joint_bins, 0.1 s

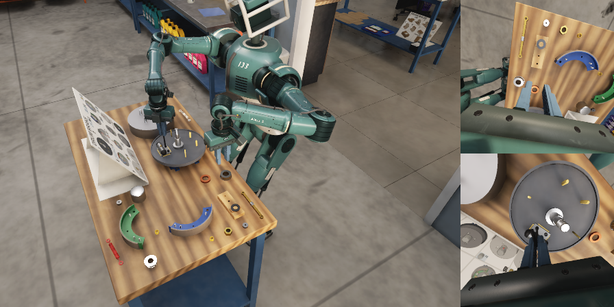R joints 104 5 -103 76 -74 82 18, 483 32 137, 0 1 -100, -77 64 1, 4. L joints 124 75 -109 112 104 -99 127, 383 359 207, -1 -1 -100, 100 1 -1, 22. Torso joints 385. Base. Camera 767 1065 947, -38 -64 -67, -87 50 1

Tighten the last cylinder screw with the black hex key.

130 128 125 129 130 125 173 1 128 128 128 128 128 128 128 52 128 128 128 128
